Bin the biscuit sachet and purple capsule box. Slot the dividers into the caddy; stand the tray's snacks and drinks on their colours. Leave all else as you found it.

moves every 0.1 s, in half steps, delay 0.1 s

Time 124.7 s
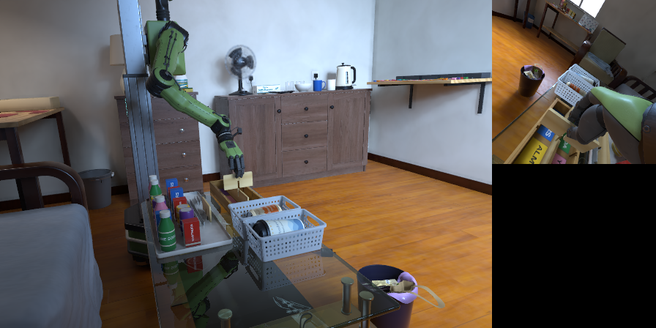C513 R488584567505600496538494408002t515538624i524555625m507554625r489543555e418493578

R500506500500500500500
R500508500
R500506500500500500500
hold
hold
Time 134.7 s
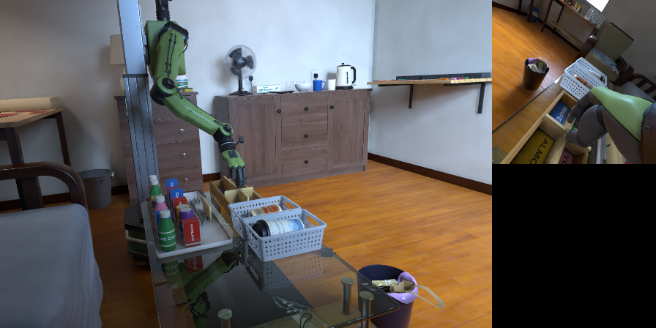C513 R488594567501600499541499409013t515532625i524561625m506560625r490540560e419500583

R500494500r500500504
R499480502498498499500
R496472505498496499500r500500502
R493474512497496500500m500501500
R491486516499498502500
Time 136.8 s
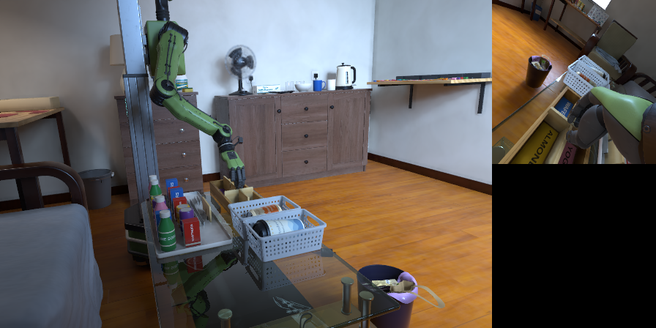C513 R487596571500600501542501409013t514533624i523561625m506562625r490540566e418502585

R501472498497502498500m500501500
R510456503494506495500t500499500
R518458506494514495500t499501500
R530474507494526495500i500500499
R539486508495532496500
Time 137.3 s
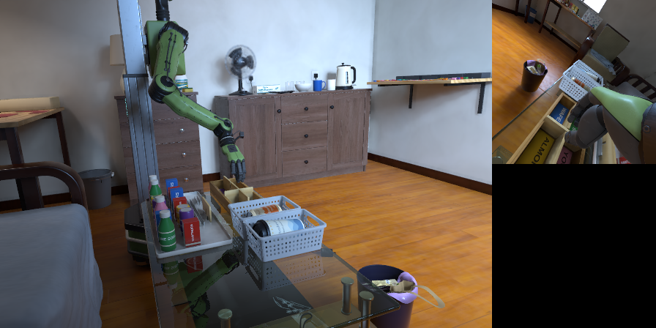C513 R490587571503600497534496406017t515531625i523562626m506562625r490540566e420500583

R541492512496536499500
R539492511497536500500
R539492511497536500500
R536490512498536499500
R534490515500536500500
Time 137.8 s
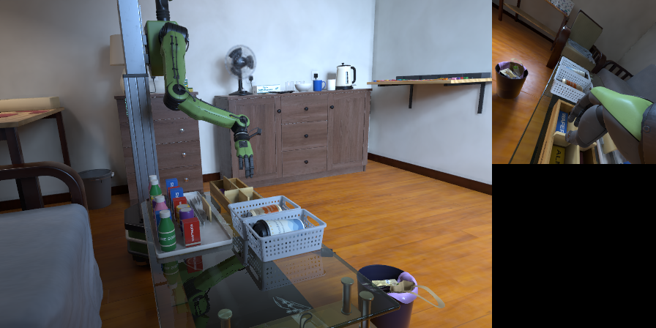C513 R499585573502600493505493400016t515531625i523562625m506562625r490540566e430508592

R532490514499536502500
R533490516500538503500
R531490518500538503500
R527490520500536503500
R525488520500536503500
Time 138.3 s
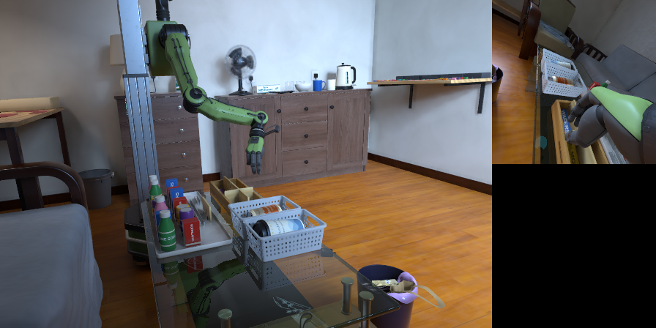C513 R509583578498600493470493405016t515531625i523562625m506562625r490540566e447511603

R525488523500536503500
R524488525500534503500
R520488524500532503500
R516488522500528503500
R510490517500520503500
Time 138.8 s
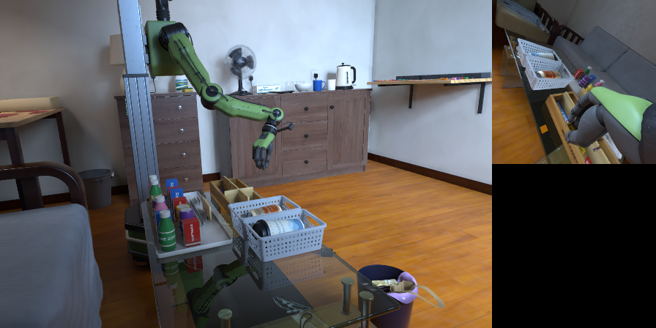C513 R515580585494600496438493422016t515531625i523562625m506562625r490540566e466508614

R505494511500512503500
R502498504
hold
hold
hold
B500500492
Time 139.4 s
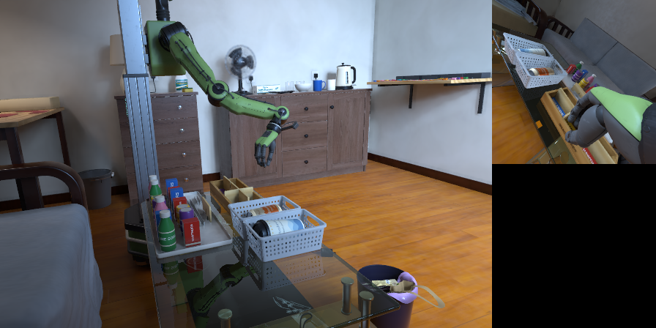C513 R516579587492600497433492426016t515531625i523562625m506562625r490540566e469506616

B500500479
B500500463
R500500497 B500500450
B500500439
R498500499 B500500432
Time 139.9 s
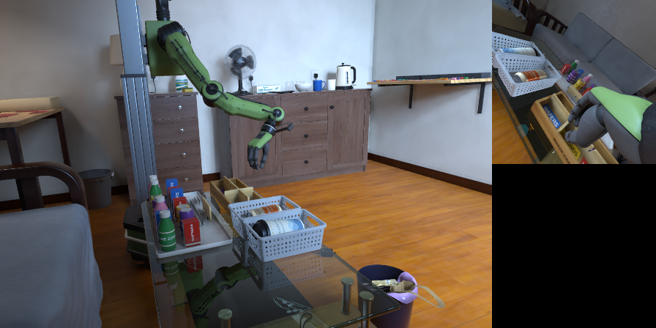C513 R507579574491600498426492433016t515531625i523562625m506562625r490540566e462506608

B500500429
B500500430
R500500500 B500500434
B500500440
B500500450
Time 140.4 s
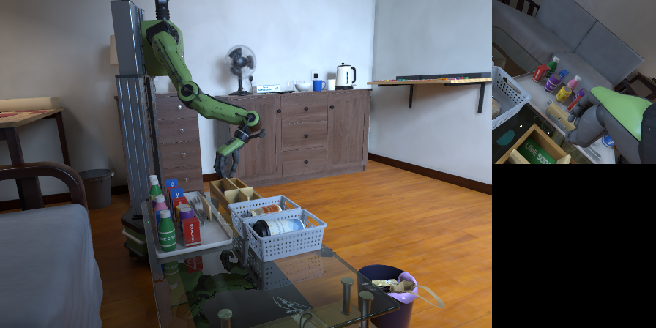C513 R472579546491600500410492457016t515531625i523562625m506562625r490540566e438506590

B500500464
R502498501 B500500479
R503498502
hold
hold
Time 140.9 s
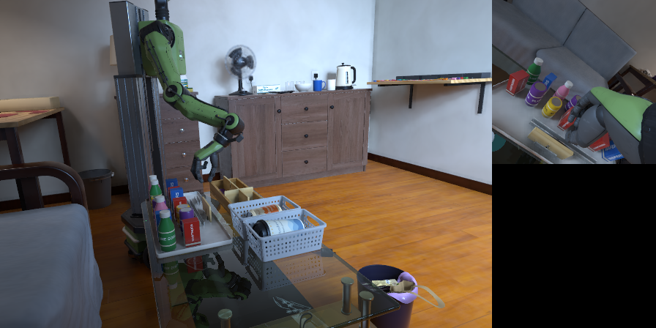C513 R459579539491600501406492466016t515531625i523562625m506562625r490540566e431506587

R499500502
hold
hold
hold
R500506500e500506500
R500520500e500520500
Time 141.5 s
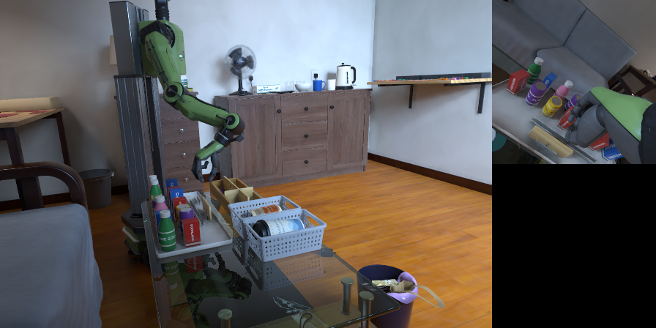C513 R460579539491600501406492466016t515531625i523562625m506562625r490540566e431506587

R500536500e502534501
R502548501e502540501
R503550500e504544501
R503544500e500544500
R500532500e497542498
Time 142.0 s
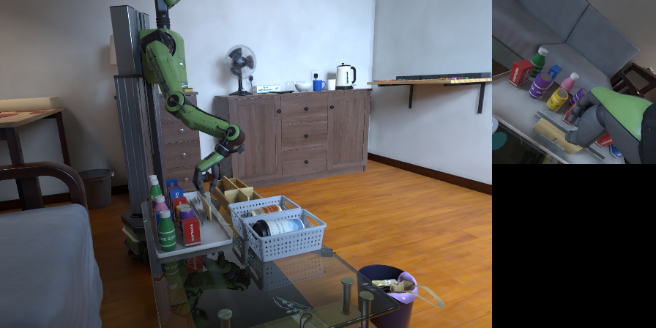C513 R460591539492600501406492466016t515531625i523562625m506562625r490540566e432518587

R500516500e497524498
hold
hold
hold
hold
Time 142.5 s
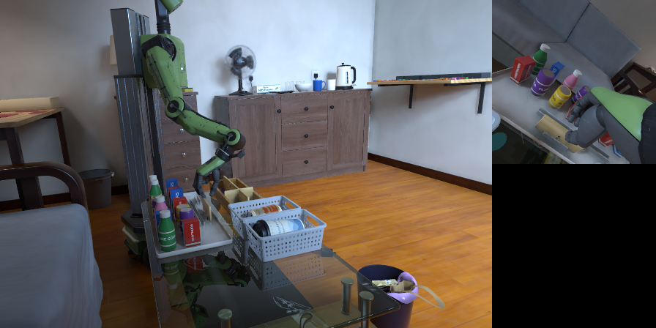C513 R460593539491600501406492466016t515531625i523562625m506562625r490540566e431521587

R496510499502500501500
R492518497506500502500
R492526497506502499500
R494530498502502497500
R497530500501500496500
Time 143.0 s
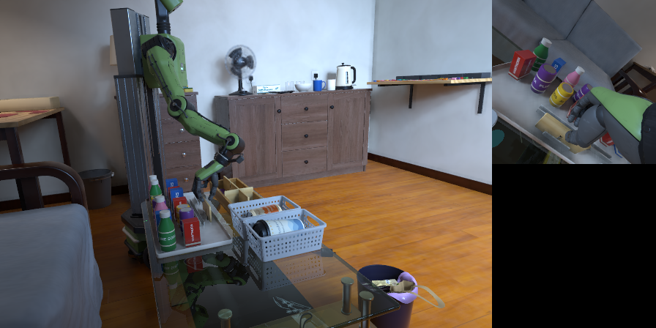C513 R458598539491600504406493466016t515531625i523562625m506562625r490540566e435520587

R499524502499498494500
R500514500
R500504500
hold
hold
Rt500506499i500497500m500496500
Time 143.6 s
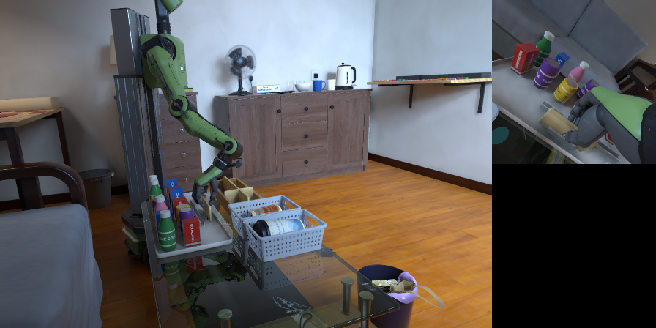C513 R458602539494600504406496466016t515531625i523562625m506562625r490540566e435520588

Ri500496500m500495500
Rt500506500m500495500
Rt500504500i500496500m500495500
Rt500504500i500496500m500495500
Rt500500499i500496501m500499500
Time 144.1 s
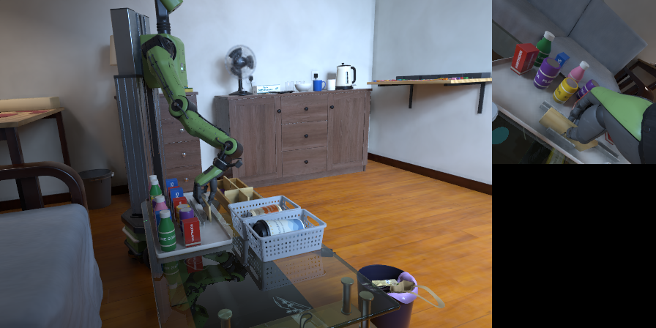C513 R458602539494600504406496466004t515538625i523557625m506557626r490540566e435520588

Ri500495500
Rt500505498i500499499m500497498
Rt501511497i499498498m500494498r500500498
Rt502515496i499497498m499493497r500500497
R500498500i499495498r500500497
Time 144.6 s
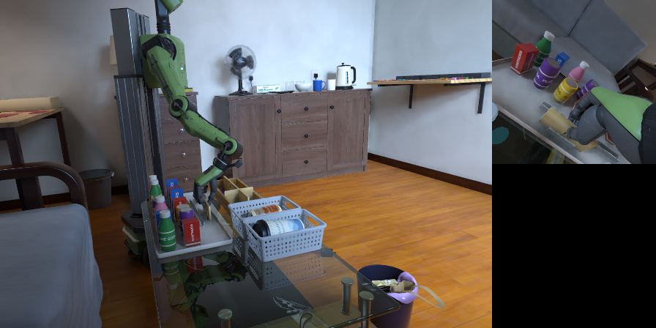C513 R458602539494600504406495466002t515538624i523556625m507555626r490540565e435520588

R501486498502502504500t501512496r500500497
R504470498502502507500i499494498m500493497r500500497
R507448498501502508500r500500497
R506432499503500510500
R505432496507496510500r500501497
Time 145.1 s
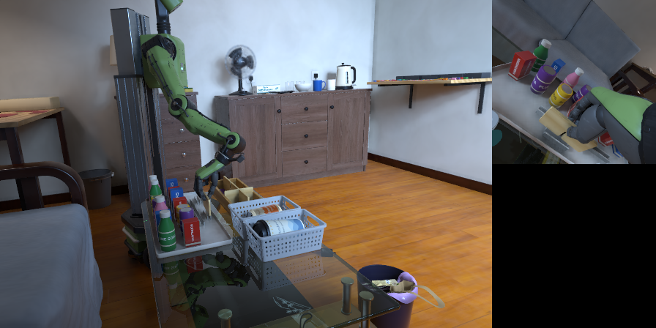C513 R459593538489599505406491467001t515539624i524556625m507555626r490540560e435519587

R503442492509494509500
R499456482508488506500
R492468474508480503500r500501498
R487480478500472500500
R482488487492468497500
